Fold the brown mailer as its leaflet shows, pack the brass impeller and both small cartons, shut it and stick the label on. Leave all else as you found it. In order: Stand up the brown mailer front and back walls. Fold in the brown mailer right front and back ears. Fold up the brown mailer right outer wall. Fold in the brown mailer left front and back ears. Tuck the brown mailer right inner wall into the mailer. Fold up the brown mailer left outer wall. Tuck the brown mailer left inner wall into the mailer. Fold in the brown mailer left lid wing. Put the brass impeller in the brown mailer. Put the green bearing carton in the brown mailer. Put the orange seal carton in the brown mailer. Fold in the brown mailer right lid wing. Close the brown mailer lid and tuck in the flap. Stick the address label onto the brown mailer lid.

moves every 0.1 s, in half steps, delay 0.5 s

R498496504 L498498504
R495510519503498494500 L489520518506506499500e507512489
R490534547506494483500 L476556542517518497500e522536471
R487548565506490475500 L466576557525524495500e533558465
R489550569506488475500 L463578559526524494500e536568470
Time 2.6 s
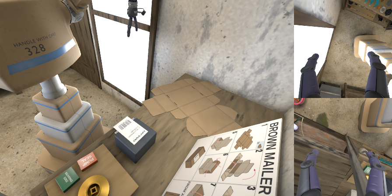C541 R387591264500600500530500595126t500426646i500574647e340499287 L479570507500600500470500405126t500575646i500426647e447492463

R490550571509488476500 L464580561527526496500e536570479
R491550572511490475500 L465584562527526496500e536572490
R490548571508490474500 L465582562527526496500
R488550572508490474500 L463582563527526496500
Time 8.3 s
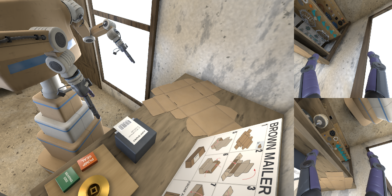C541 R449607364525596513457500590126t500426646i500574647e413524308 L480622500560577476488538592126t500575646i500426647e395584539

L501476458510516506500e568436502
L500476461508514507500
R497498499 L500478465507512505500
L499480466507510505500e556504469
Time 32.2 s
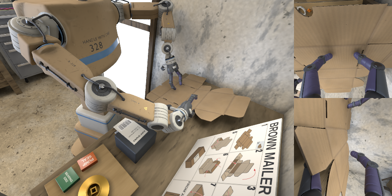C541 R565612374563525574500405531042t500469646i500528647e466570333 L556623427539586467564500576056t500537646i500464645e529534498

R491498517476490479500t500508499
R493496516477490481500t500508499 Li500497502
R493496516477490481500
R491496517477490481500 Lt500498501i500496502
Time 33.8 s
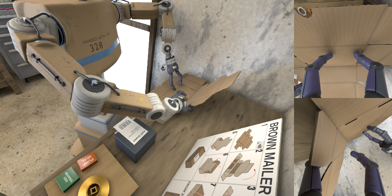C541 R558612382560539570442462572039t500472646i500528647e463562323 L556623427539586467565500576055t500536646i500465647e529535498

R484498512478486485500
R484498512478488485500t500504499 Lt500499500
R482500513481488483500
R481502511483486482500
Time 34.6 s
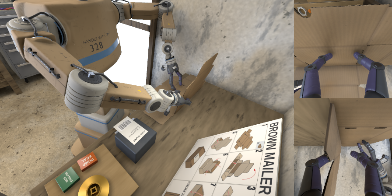C541 R552612386558547567424501565038t500473646i500528647e463555320 L556624427538586466565501576056t500536645i500464646e529535498

R476510519488492488500t500504499 Lt500500501
R471512522493494492500
R473514521 Li500495502
R476516519
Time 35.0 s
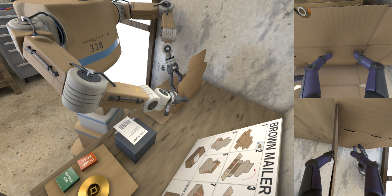C541 R549613388558547567419519556039t500472646i500528647e463553319 L556624427539586467565500576056t500536646i500464646e529535498

R485512514
hold
Rt500504499
Li500495502
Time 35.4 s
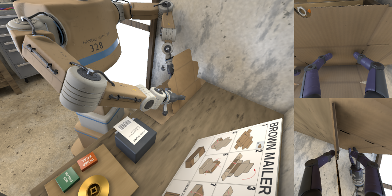C541 R545615392558547567418530550039t500472646i500528647e462554318 L556623427539586467565500576056t500536646i500464646e529535498

L498498501500500500500
hold
hold
L497500502t500500499
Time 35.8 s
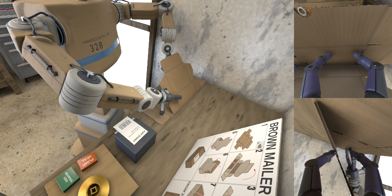C541 R543617393558547567418530550040t500471646i500528647e462555318 L556623427539586467565500576055t500536646i500464646e529535498

L497496502500500500500i500498500
Li500499500
Rt500502500 Li500501499
Li500503499
Rt500500501i500501500 Lt500503500i500500499
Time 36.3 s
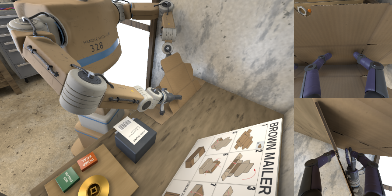C541 R543617394558547567418530550039t500472646i500528647e462555318 L556623427539586466565501576058t500536647i500462648e529535499

R507496492506504506500t500487500i500513500 Lt500510500i500492499
R525492479514512515500t500474499i500522500
R538488471519516521500t500472498 Lt500507500
R540486470520516523500t500482499
R540484470521516525500t500497500
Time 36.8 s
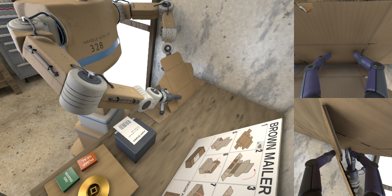C541 R542617394558547567418530549038t500473646i500528647e462555318 L556623427539586466565501576057t500536646i500462647e529535499

R538484471520516523500t500503501
R529484467515516521500t500505501 L506492499505500504500
R512484461510512517500 L516484495511500510500
R484486449501504509500 L526484485516500516500
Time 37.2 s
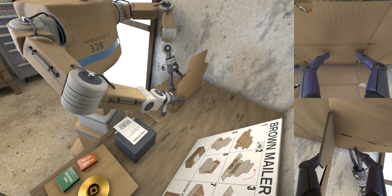C541 R549616389558547567420514559083t500447645i500547647e463556320 L556623427539586466565501576074t500546646i500455646e529535499

R449488437488496503500 L534488471522500522500
R434488443481492499500 L532494467524500525500
R436490461480492498500 L527500470522500526500
R444492496478494499500e480460477 L523502475516500519500
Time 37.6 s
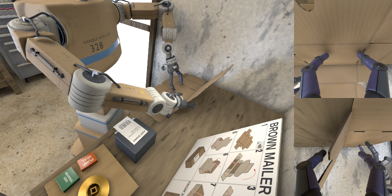C541 R556613382557548567427492568084t500448646i500549647e464555321 L557622427537588468565500576075t500546646i500454646e529533496

R456492535475498501500 L516504484507498508500
R461494569472500500500 L509514495
R467496591471502498500 L503520501502500499500
R472496602469504499500 L499518503
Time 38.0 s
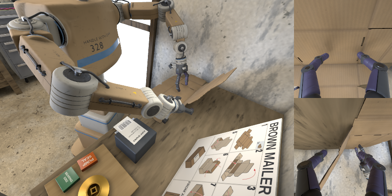C541 R546611369555555563426496567084t500449646i500549647e455548310 L564621422520597483565500576075t500546646i500454646e525533475

R475498600470504501500 Li500500501
R476498602472502500500
R475496605472502500500e573460617 Lt500500501i500500502
R474496603472504500500
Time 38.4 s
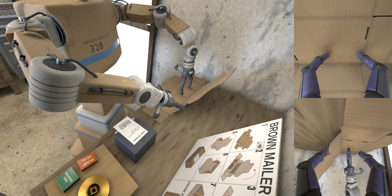C541 R537610378555565552426510566084t500449646i500550647e458540312 L567624418513599488565501576076t500546646i500454646e521538464

R475496600470506501500
R479498579477504500500 Li500500502
R490498538
Li500500502
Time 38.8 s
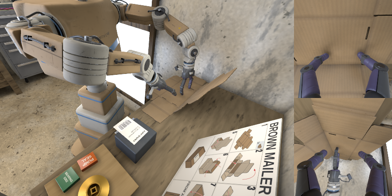C541 R531610400557574536427524564084t500449646i500550647e473533332 L567624418513599489565500576076t500547645i500454645e520538463

hold
hold
Li500500502
Lt500501500
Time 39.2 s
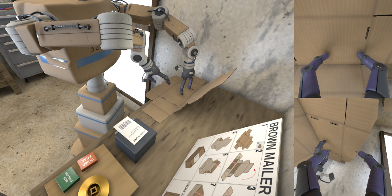C541 R526610418558579521429536561084t500449646i500550647e479529356 L568624418513599488565500576076t500546646i500453646e520538462

R500498500
hold
R500498500 Lt500502501
hold
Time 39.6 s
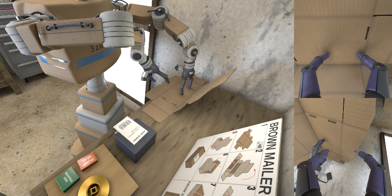C541 R526610418558579521429536561084t500449646i500550647e480529356 L568624418512599488565501576076t500546646i500454646e520538463

hold
R497520502500502500500
R496542505 Lt500502500
R496548505500502500500
R496548505500504500500
R496548505
R496544505500502500500
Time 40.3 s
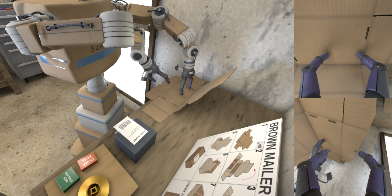C541 R526612418558579520430536561084t500449646i500550647e480530357 L567623418512599488565501576076t500546647i500454647e520538463

R505528493e503512501
R516506484e499496491
R518490483e499494482
R513480486e498488485
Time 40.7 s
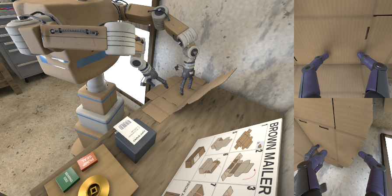C541 R526622419558579519431536563084t500449646i500550647e481539359 L567624418512599488565501576076t500546646i500454647e520538463

R508468490
R507456492
R510452489
R515452486i500496500
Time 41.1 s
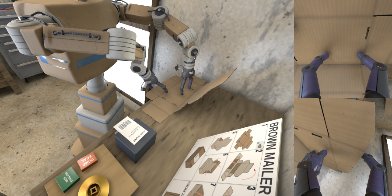C541 R529626417558579518431536563084t500449646i500550647e481540358 L568624418512599488565501576076t500546646i500454647e520538463

R519454482i500495500 Lt500503500
R524460477i500494501
R528464472i500493501 Li500499501
R533470469i500492501
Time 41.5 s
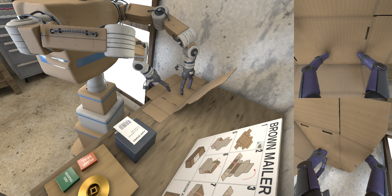C541 R530620415558579519431536563088t500449646i500553646e480535356 L568624418512599488565501576076t500546646i500454647e520538463

R535478465i500490501
R535488465i500488501
R535498465i500487501
R535506465i500487500
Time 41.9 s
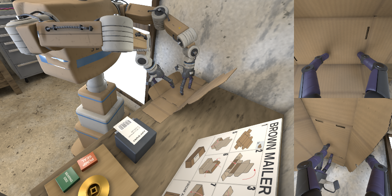C541 R535612411558579519431536563089t500449646i500555646e479530351 L568624418512599488565501576076t500547646i500454647e520538463

R534514466i500487500e501512495
R530520468
R520512479i500488500 Lt500502500
hold
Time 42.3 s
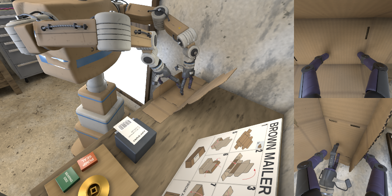C541 R542608405558579519431535563088t500449646i500554646e478529347 L568624418512599488565501576076t500547646i500454646e520538463

Ri500487501
R503502494i500486501
R499500498i500485501
R474480520
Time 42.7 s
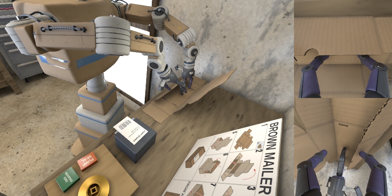C541 R548611399557579520431535563086t500449646i500552646e478531346 L568624418512599488565501576076t500547646i500454646e520538463

R448460542i500485501
R436452542i500491500
R436458526500500500500i500496500 Li500498502
R437474491510500506500i500501500e480476458
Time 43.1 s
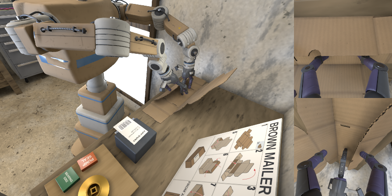C541 R548611399557579520431535563086t500449646i500552646e478531346 L568624418512598488565501576076t500547646i500454646e520538463

R436490458519498510500i500507500
R435502436524496509500i500510500
R435510424527496510500i500509500
R432512419525496511500 Lt500502501
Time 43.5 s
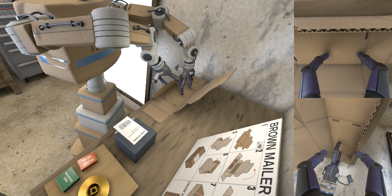C541 R536602406558579519431535563073t500449646i500539647e477524346 L568624418512599488565501576076t500547646i500454646e520538463

R434512423524496509500e405534393
R459508454516498507500 Li500498501
hold
hold
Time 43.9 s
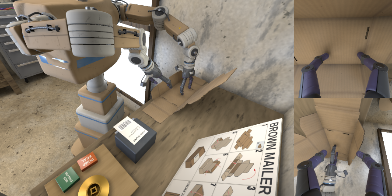C541 R522602394553578533428520567081t500449646i500547647e466527323 L568624418512599488565501576076t500547646i500454647e520538463

R499498503 Lt500501500i500497501
R498504501501500502500t500503500
R502540508509500504500t500507500i500494500
R509574516516498507500t500502500i500501500
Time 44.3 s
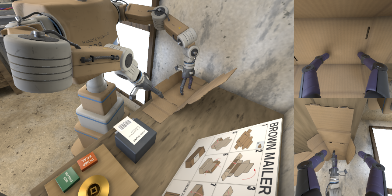C541 R514604383549576543427509567083t500449646i500549647e453531309 L567623418512599488565501576076t500547646i500455647e520538463

R517574520512498505500t500506500i500492500 Li500497501
R521558525t500498500i500501499
R532530523t500498500
R543504514 Lt500501500
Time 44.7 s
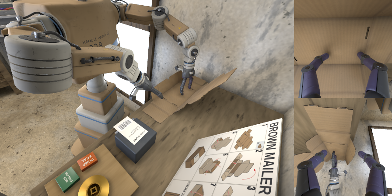C541 R514608384547576545427505568080t500452646i500549647e453535309 L568624418512599488565501576076t500547646i500454646e520538463

R549488501i500502500
R554480494e521482520
R555480498
R554482510
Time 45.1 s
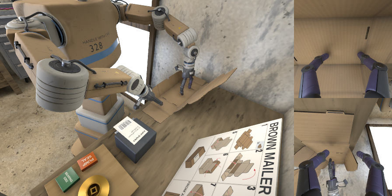C541 R519621388545574550426500567076t500453646i500546647e458546312 L568624418512599488565501576076t500547646i500454646e520538463

R549488525 Li500497502
R543492535i500498500
R538496541500502500500
R531498537
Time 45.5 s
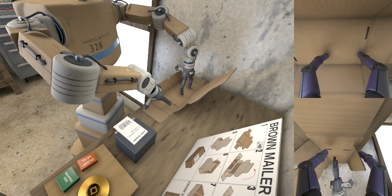C541 R530618388545574550426500567081t500452646i500550646e463543317 L568624418512599488565501576076t500547646i500454646e520538463

R510498513i500499501
R484498484
R460498456
R445500437
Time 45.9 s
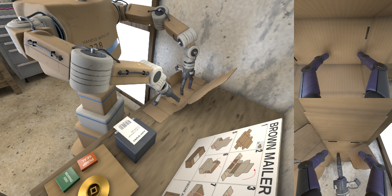C541 R540617394544574550426500567079t500452646i500548646e470543326 L568624418512599488565501576076t500547646i500454647e520538463

R447504429i500501500e448490438
R459508429e452492449
R483516436e467508468 Li500497501
R505522441e481516483
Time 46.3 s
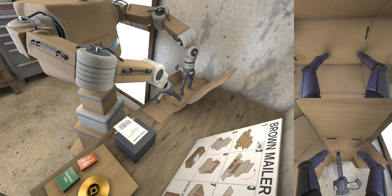C541 R538617392545574549426500567078t500452646i500547647e468543323 L568624418512599488565501576076t500546646i500454647e520538463

R523520468e506512506
R533514493
R525500523
R510486545 Lt500501500
